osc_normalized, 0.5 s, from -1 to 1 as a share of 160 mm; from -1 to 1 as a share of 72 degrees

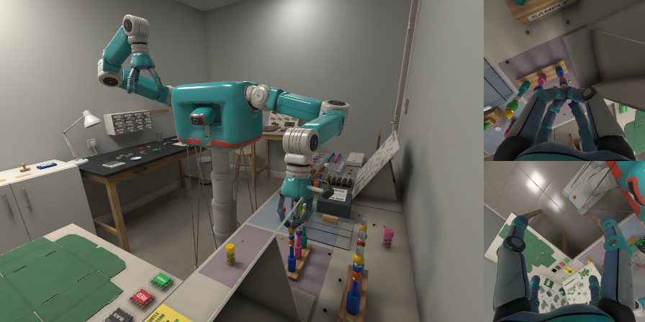R 350 -59 517, 0 0 -100, 0 100 0, 126, tips 0 -73 123, 72 0 123, 0 72 123, -72 0 123. L 428 561 159, 16 0 -99, 90 41 15, 2, tips 0 9 123, 4 0 121, 0 -7 121, -15 0 124. Base. Camera 935 734 496, -80 -52 -29, -53 85 -5

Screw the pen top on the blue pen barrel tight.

[0.000, 0.000, 0.000, 0.000, 0.000, 0.000, -1.00, 0.000, 0.000, 0.000, 0.000, 0.000, 0.000, 0.000, 0.000, 0.000, 0.000, 0.000, 0.000, 0.000, 0.002, 0.000, 0.008, 0.000, -0.051, 1.00, 0.003, 0.023, 0.011, 0.041, 0.009, 0.034, 0.003, -0.044, 0.053, -0.049, 0.003, 0.050, 0.000, 0.000, 0.000]
